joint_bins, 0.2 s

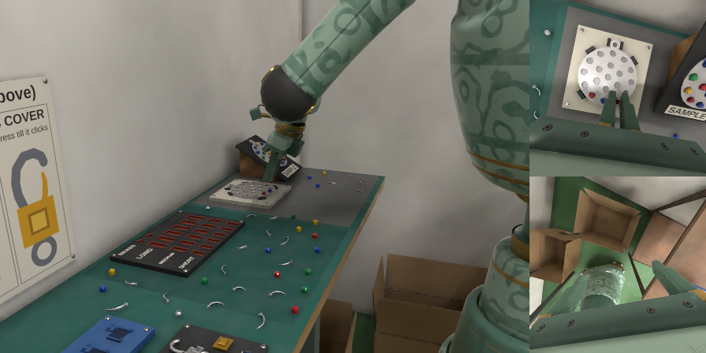R joints 32 -10 16 91 96 155 97, 479 -267 153, 0 0 -100, 0 -100 0, 110. L joints 17 41 -31 93 50 -97 112, 437 397 47, 22 30 -93, 81 -59 0, 8. Torso joints 419. Base. Camera -585 639 392, 93 -21 -31, -22 -97 -1

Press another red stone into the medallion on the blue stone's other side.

128 128 128 128 128 128 128 255 128 127 127 124 125 132 126 0 128 128 128 128
